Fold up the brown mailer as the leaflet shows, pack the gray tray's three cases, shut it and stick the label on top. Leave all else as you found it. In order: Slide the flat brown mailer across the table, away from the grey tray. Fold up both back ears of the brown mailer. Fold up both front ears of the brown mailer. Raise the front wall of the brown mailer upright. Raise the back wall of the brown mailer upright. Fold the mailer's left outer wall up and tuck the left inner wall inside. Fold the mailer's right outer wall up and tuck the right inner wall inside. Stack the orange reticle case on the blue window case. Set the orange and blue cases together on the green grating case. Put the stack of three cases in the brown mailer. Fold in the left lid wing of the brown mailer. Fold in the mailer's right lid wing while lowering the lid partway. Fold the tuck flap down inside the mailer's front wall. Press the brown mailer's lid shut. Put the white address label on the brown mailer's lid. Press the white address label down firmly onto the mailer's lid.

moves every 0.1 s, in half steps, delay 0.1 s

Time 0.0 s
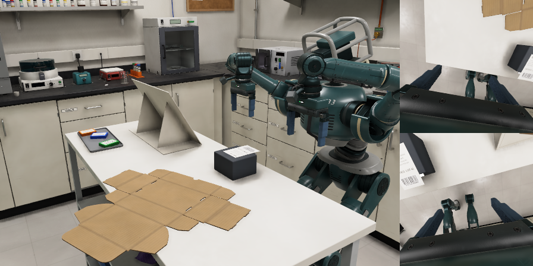C518 R545595602500600499451501587110e545554676 L577587492500600500452500588110e650549497

hold
R500496500 L500496500
R500486500e500486500 L500486500e500486500
R500472500e500470500 L500472500e500470500
R500460500e500460500 L500460500e500460500
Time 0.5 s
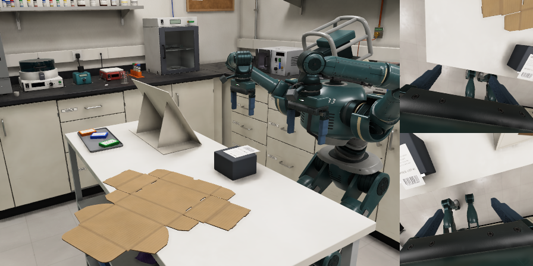C518 R545593602500600499451501587110e545553676 L577584492500600500452500588110e650548498

R500452500e502458499 L500450500e499458503
R500452500e502458499 L500450500e499458503
R500458500e500460500 L500458500e500460500
R500460500e500460500 L500462500e500460500
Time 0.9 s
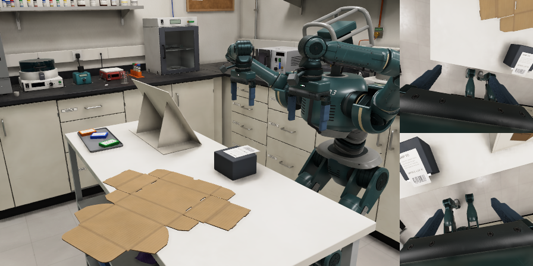C518 R545583602500600499451501587110e545544676 L577574492500600500452500588110e650539498

R500462500e500462500 L500462500e500462500
R500466500e500464500 L500464500e500464500
R500464500e500462500 L500464500e500462500
R500462500e500462500 L500462500e500462500
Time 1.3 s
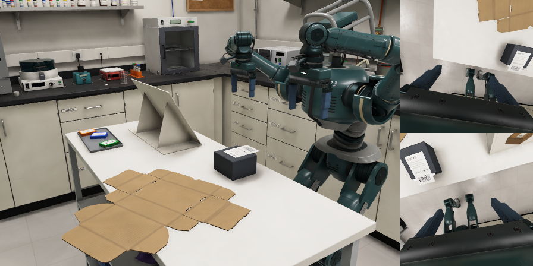C518 R545574602500600499451501587110e545535676 L577566492500600500452500588110e650530498

R500462500e498462501 L500464500e499462498
R500462500e498460501 L500462500e499460498
R500462500e500458500 L500462500e502458499
R500468500e498462501 L500468500e501462497
